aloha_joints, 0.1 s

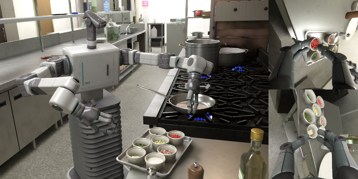R joints 95 41 -75 62 121 -66 -25, 790 -239 1046, 29 72 -63, 64 34 69, 21, tips 0 -20 145, 12 19 147, -12 19 147. L joints 99 24 -81 36 -75 70 -52, 825 165 1048, 34 -43 -83, 39 -74 55, 22, tips 0 20 146, 12 -19 147, -12 -19 147. Torso joints 225. Camera 1647 -644 1521, -81 49 -31, 53 85 -3
[1.722, 0.421, -1.407, 0.627, -1.313, 1.220, -0.908, 0.18, 0.000, 0.020, 0.146, 0.012, -0.019, 0.147, -0.012, -0.019, 0.147, 1.662, 0.720, -1.308, 1.089, 2.108, -1.152, -0.442, 0.17, 0.000, -0.020, 0.145, 0.012, 0.019, 0.147, -0.012, 0.019, 0.147, 0.225]

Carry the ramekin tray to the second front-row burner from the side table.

[1.720, 0.421, -1.407, 0.626, -1.313, 1.218, -0.911, 0.18, 0.000, 0.020, 0.146, 0.012, -0.019, 0.147, -0.012, -0.019, 0.147, 1.660, 0.721, -1.308, 1.091, 2.108, -1.150, -0.442, 0.18, 0.000, -0.020, 0.145, 0.012, 0.019, 0.146, -0.012, 0.019, 0.146, 0.225]
